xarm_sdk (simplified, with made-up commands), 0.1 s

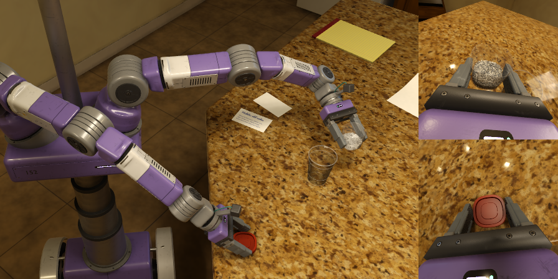R 380 461 18, 9 70 -70, 99 -13 0, 68. L 147 824 139, 89 26 -37, 28 -96 0, 64. Camera 1093 257 1111, -71 10 -70, 12 99 2
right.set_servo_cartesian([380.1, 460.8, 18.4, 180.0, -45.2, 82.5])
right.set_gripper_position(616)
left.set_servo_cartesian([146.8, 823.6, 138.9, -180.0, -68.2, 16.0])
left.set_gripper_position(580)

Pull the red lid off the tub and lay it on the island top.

right.set_servo_cartesian([379.8, 460.2, 17.4, 180.0, -45.1, 82.5])
right.set_gripper_position(850)
left.set_servo_cartesian([146.0, 824.0, 139.8, -174.3, -68.2, 10.7])
left.set_gripper_position(490)
